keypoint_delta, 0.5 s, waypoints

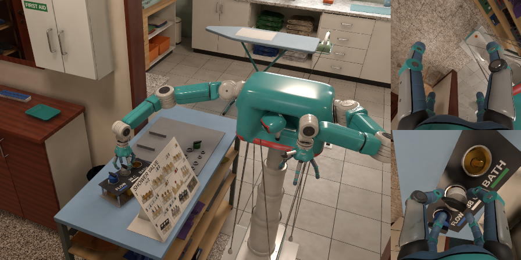R -326 1209 1493, -1 100 0, 60 0 -80, 57, tips 0 -35 124, 35 0 123, 0 35 123, -35 0 123. L 430 958 1163, 0 100 0, -92 0 39, 126, tips 0 73 123, 73 0 123, 0 -73 123, -73 0 123. Base. Camera 1348, 1 55 83, 100 -2 0

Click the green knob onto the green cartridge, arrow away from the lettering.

R500484499559500511440500491t500500500i500500500m500500500r500500500 L500500500r500500500 B500500500
